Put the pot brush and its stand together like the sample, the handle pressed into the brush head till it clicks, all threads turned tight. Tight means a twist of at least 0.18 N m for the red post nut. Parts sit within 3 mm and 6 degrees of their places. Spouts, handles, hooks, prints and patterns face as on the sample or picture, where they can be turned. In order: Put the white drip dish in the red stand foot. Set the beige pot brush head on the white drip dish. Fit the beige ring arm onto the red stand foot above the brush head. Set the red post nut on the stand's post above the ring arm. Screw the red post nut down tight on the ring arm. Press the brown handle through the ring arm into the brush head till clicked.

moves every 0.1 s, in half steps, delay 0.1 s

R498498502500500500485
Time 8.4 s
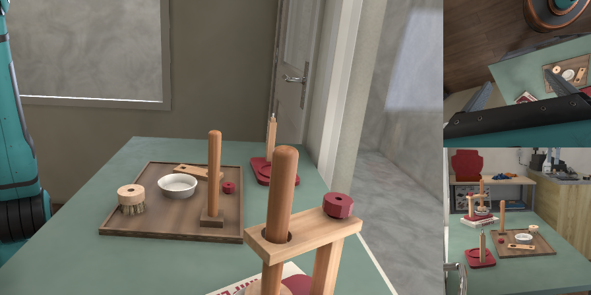C520 R424496323500600500511500599110

R503500508500504500500
R510506515500508500500
R524518532500520500500
R543534551500534500500
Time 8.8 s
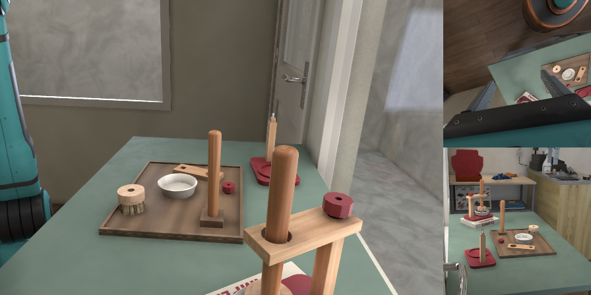C520 R425497324500600500513500599095

R564552575500550498500
R582566594498564498500
R592578608499576498500
R598584615499584498500
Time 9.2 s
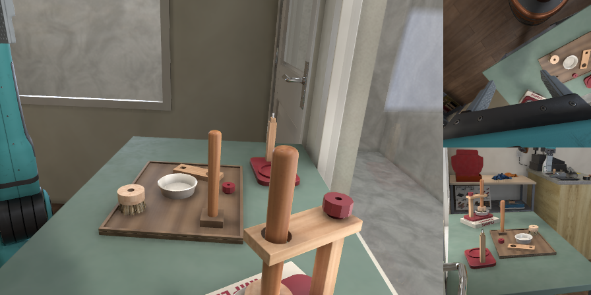C520 R436506335500600500539500592095

R598590617499588498500
R598592618500592500500
R599592618500594500500
R599592617501594499500
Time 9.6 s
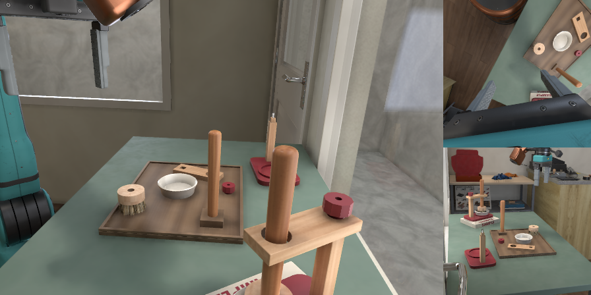C520 R451520353499600500577501563095

R600590618500594497500
R598590618499594497500
R599588618501592498500
R597590618500590498500
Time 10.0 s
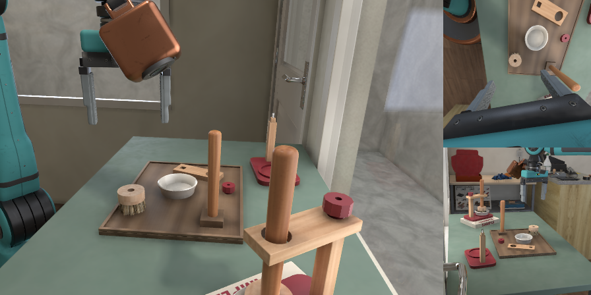C520 R467535371499600499599501517095

R589588606500578498500
R575588589500566498500
R552578562502546498500
R528564537
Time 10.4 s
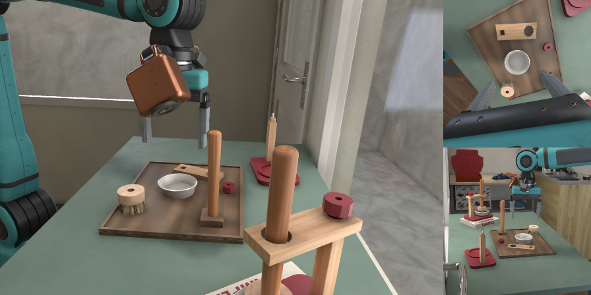C520 R481549387500600499597500475095

R511540516
R502520506
R501506502500500500500
hold
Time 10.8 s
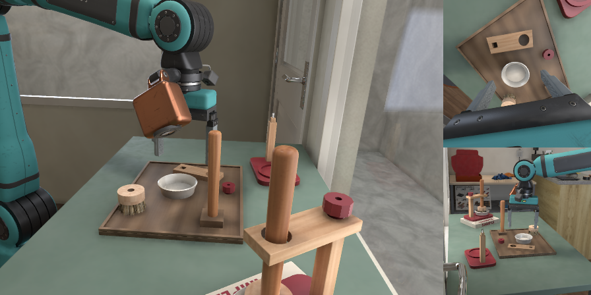C520 R484556390500600500594500467095

R498498501
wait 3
R496496501
hold
hold
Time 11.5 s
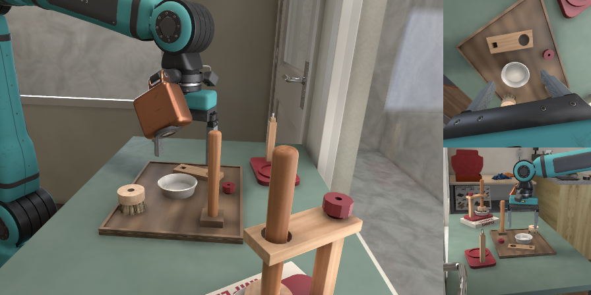C520 R484556390500600500595500467095

hold
R498498501500500500497
R496508499
R490522495
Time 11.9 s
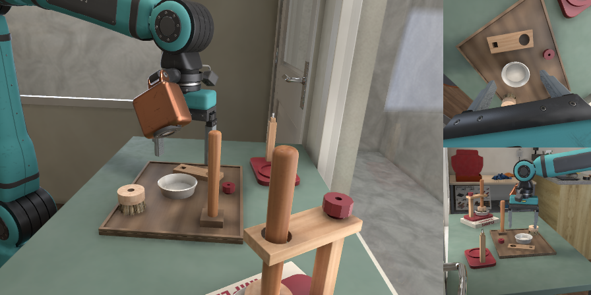C520 R483556390500600500595500467092

R484546491
R481564488
R483566489
R490554495
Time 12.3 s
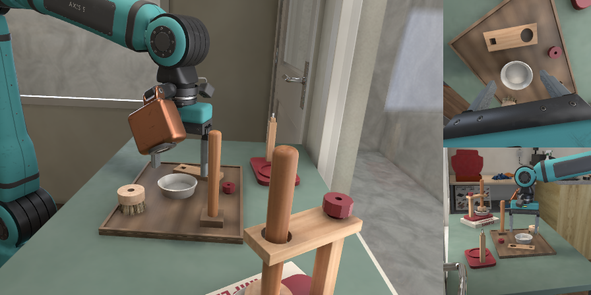C520 R481563388500600500595500467092

R495532498
R498516501
R498504501
hold
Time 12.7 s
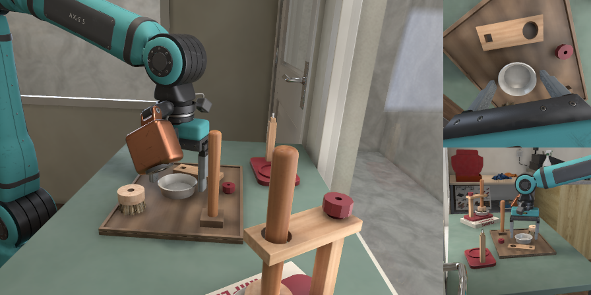C520 R481569388500600500595500467092

hold
R498498501500502500479
hold
hold
hold
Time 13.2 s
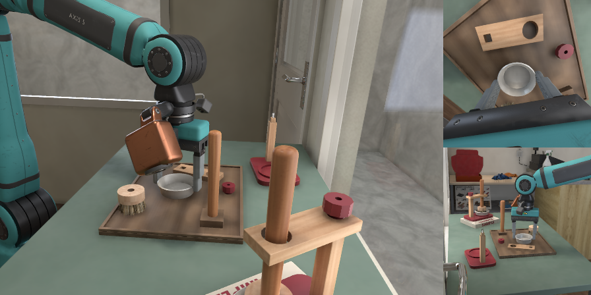C520 R481569388500600500594500467074

R499496503
R499486503500500500496
R499472509
R501450527
R505432549
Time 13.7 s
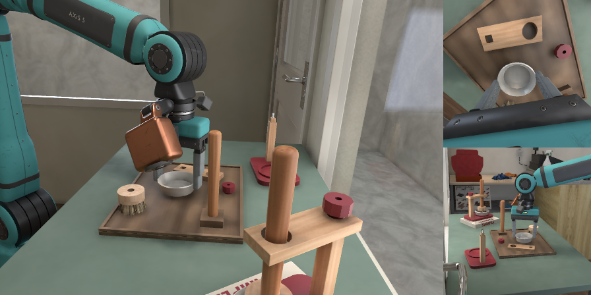C520 R481567388500600500594500467074

R524416574499502498500
R548410587
R586416586
R618432574
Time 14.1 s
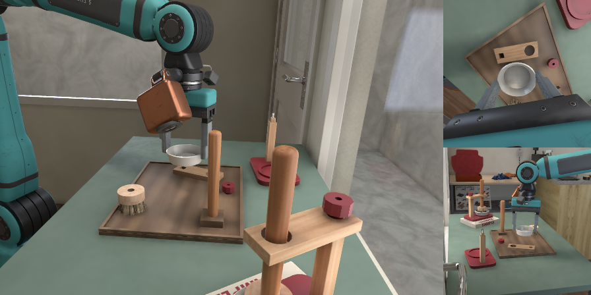C520 R485555399501600499594499466074

R644458558503496501500
R659482545503490501500
R663508533502488499500
R658526524500486500500
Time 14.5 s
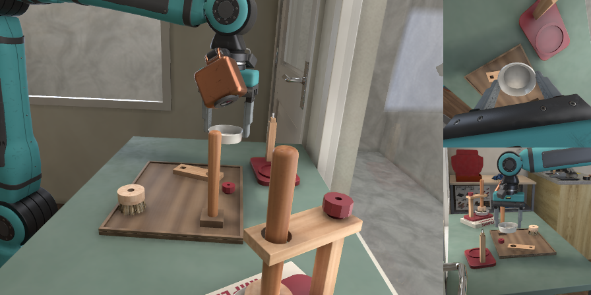C520 R507548408499600500595500468074

R635542515499488498500
R606552512499490498500
R564552507
R532544502
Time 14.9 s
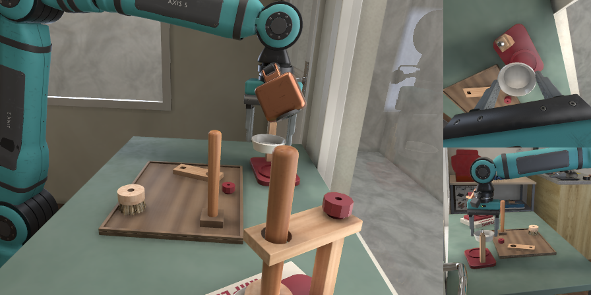C520 R528555411499600500597500475074

R509528502
hold
R498504500
hold
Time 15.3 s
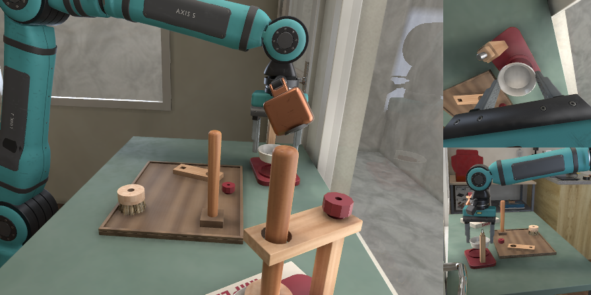C520 R531560411500600500597500475074

hold
R502506500
R506516499
R508530500
R508538500
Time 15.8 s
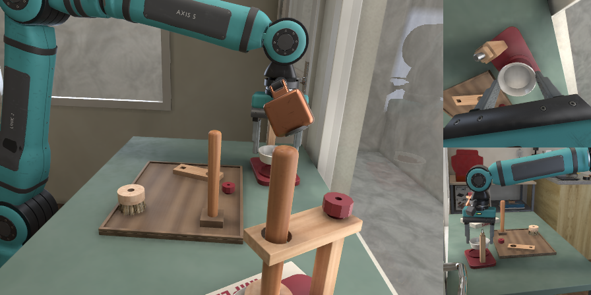C520 R531561411500600500597500475074

R504536501
R502528500
hold
hold
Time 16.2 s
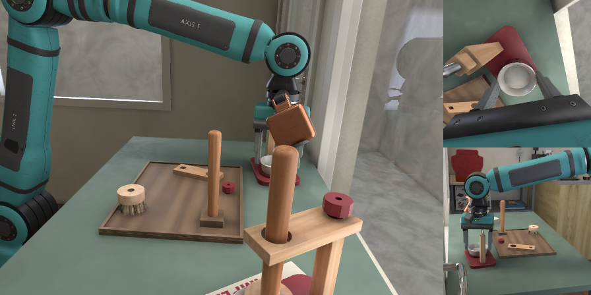C520 R532567411500600500597500475074

hold
R498500500500500500514
hold
hold
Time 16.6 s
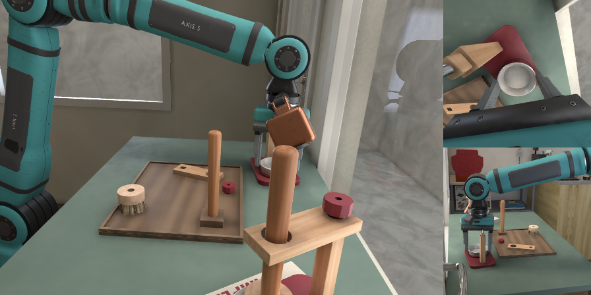C520 R532568411500600500597500475075

hold
R498494500
R498486500
R496472501
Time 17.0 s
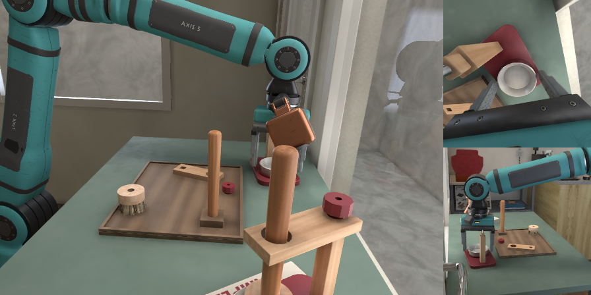C520 R532568411500600500597500475088

R488452495
R474432486
R445420469
R417414451500500500473
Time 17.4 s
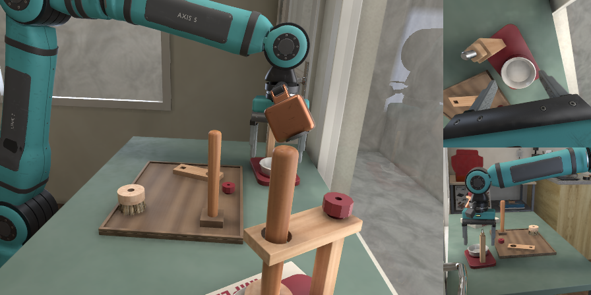C520 R530561410500600500597500475088

R391420437
R378428428500498500500
R369442424
R364456421
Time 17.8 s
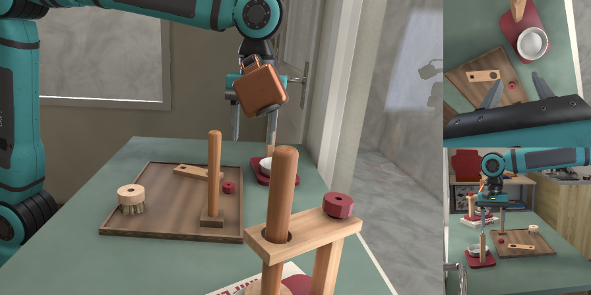C520 R514549400500600500597500475061

R361472422500496500500
R358488420
R357502420
R358510421498498500500
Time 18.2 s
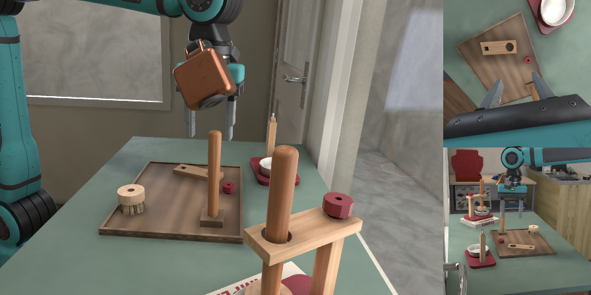C520 R493545387501600501597499477061

R361518424499498502500
R368524429
R389534440499498502500
R415540454
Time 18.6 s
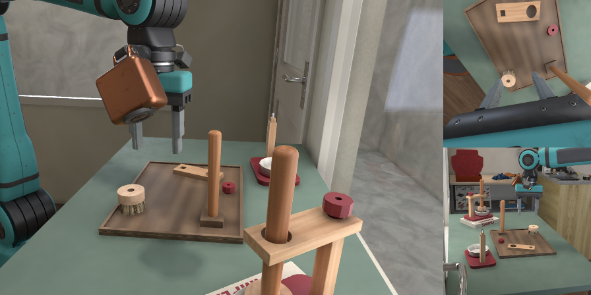C520 R471548375500600501598500478061

R449542473498498500500
R475536487
R489524496
hold
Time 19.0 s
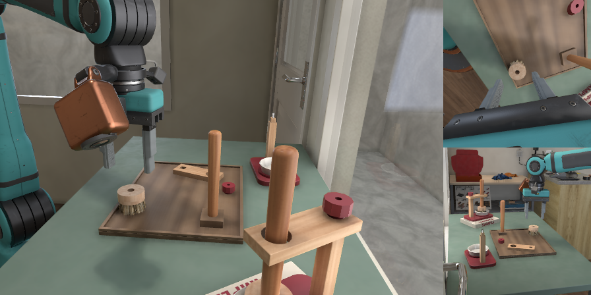C520 R463554370500600500598500479061

hold
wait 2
R500508502
R500520502
R500542502
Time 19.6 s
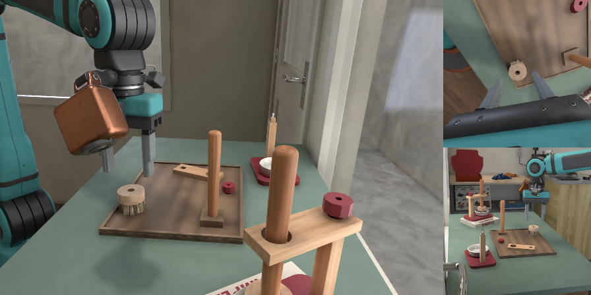C520 R463555370500600500598500479061

R500556500
R500556500
R498546500
R498526502
